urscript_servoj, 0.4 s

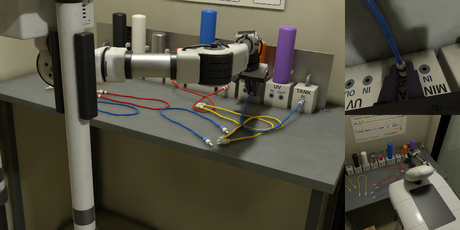R joints 68 92 -90 82 84 -61 15, 875 -270 48, 49 0 -87, -1 100 -1, 12. Torso joints 590. Base. Camera -471 -717 479, 81 46 -36, 51 -86 4
servoj([1.1898, 1.5995, -1.5737, 1.4317, 1.4618, -1.0734, 0.2694])
rq_move(226)
set_torso([0.590])
set_base([0.000, 0.000, 0.0000])

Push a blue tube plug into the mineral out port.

servoj([1.1933, 1.5989, -1.5742, 1.4371, 1.4606, -1.0734, 0.2716])
rq_move(199)
set_base([0.000, 0.000, -0.0004])
